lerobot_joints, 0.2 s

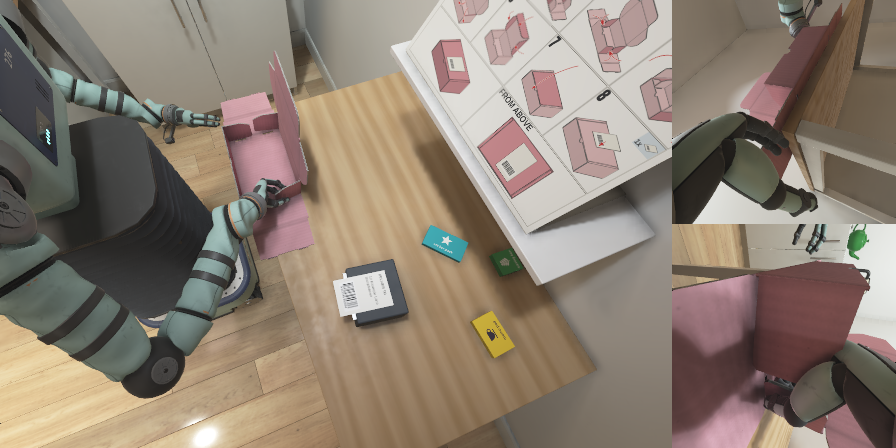R joints 21 47 -47 115 30 -36 -28, 443 -125 759, 73 -3 -69, 4 100 0, 0, tips 13 27 103, 17 37 103, 3 39 104. L joints -19 27 -19 84 -21 57 -24, 317 237 683, 88 -19 -43, -24 60 -76, 56, tips 13 -5 105, 17 -74 106, 3 -74 105. Torso joints 229. Base. Camera 418 -537 1506, 15 36 -92, 93 -36 1
{"right_j1.pos": 20.5, "right_j2.pos": 47.5, "right_j3.pos": -46.7, "right_j4.pos": 115.1, "right_j5.pos": 30.2, "right_j6.pos": -36.0, "right_j7.pos": -28.3, "right_grip.pos": 0, "right_thumb_x.pos": 13.3, "right_thumb_y.pos": 27.3, "right_thumb_z.pos": 103.0, "right_index_x.pos": 16.8, "right_index_y.pos": 37.0, "right_index_z.pos": 102.9, "right_middle_x.pos": 3.4, "right_middle_y.pos": 39.3, "right_middle_z.pos": 103.6, "left_j1.pos": -18.7, "left_j2.pos": 27.3, "left_j3.pos": -18.6, "left_j4.pos": 84.4, "left_j5.pos": -21.4, "left_j6.pos": 57.5, "left_j7.pos": -24.1, "left_grip.pos": 69, "left_thumb_x.pos": 12.7, "left_thumb_y.pos": -5.2, "left_thumb_z.pos": 105.2, "left_index_x.pos": 17.4, "left_index_y.pos": -73.8, "left_index_z.pos": 105.7, "left_middle_x.pos": 3.4, "left_middle_y.pos": -73.8, "left_middle_z.pos": 105.5, "t1.pos": 228.9, "forward.pos": 0.0, "left.pos": 0.0, "turn_left.pos": 0.0}

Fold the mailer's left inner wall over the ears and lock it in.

{"right_j1.pos": 19.7, "right_j2.pos": 47.0, "right_j3.pos": -46.4, "right_j4.pos": 114.6, "right_j5.pos": 28.5, "right_j6.pos": -34.8, "right_j7.pos": -28.9, "right_grip.pos": 0, "right_thumb_x.pos": 15.3, "right_thumb_y.pos": 47.3, "right_thumb_z.pos": 95.0, "right_index_x.pos": 16.2, "right_index_y.pos": 25.6, "right_index_z.pos": 96.5, "right_middle_x.pos": 4.1, "right_middle_y.pos": 33.1, "right_middle_z.pos": 100.1, "left_j1.pos": -15.5, "left_j2.pos": 27.7, "left_j3.pos": -18.8, "left_j4.pos": 84.2, "left_j5.pos": -20.6, "left_j6.pos": 54.1, "left_j7.pos": -21.6, "left_grip.pos": 70, "left_thumb_x.pos": 12.8, "left_thumb_y.pos": -5.0, "left_thumb_z.pos": 105.1, "left_index_x.pos": 17.3, "left_index_y.pos": -74.0, "left_index_z.pos": 105.7, "left_middle_x.pos": 3.4, "left_middle_y.pos": -74.0, "left_middle_z.pos": 105.5, "t1.pos": 228.6, "forward.pos": 0.2, "left.pos": 0.1, "turn_left.pos": 0.0}
